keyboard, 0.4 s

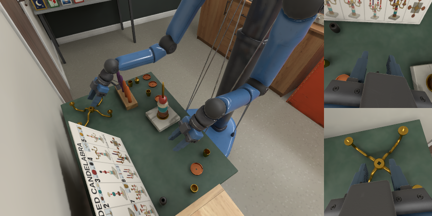R -370 680 612, -57 75 -35, -52 0 86, 48. L 55 642 342, -62 76 -22, -35 -1 94, 43. Base. Camera 1519, 0 77 64, 100 0 0

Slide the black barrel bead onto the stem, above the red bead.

L> a17 f20 s88 q4
